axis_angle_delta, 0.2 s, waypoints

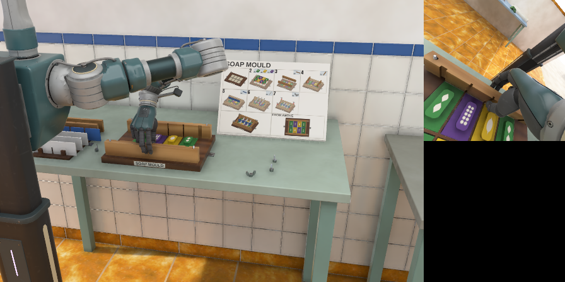R 320 -223 62, -2 -5 -100, -100 0 2, 31, tips 15 24 124, 23 70 125, 6 69 125, -10 41 63, -21 39 57. Base. Camera -892 -689 669, 89 19 -42, 20 -98 -1

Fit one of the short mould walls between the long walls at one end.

position: 0.0 0.1 1.6; rotation: 0.07 0.03 1.00 0.5; gripper: 2.4; thumb: 0.0 0.3 0.0; index: 0.0 -0.2 0.0; middle: 0.0 -0.2 -0.1; ring: 0.0 0.0 0.2; little: 0.0 0.0 0.1
base: 0.0 0.0 0.0
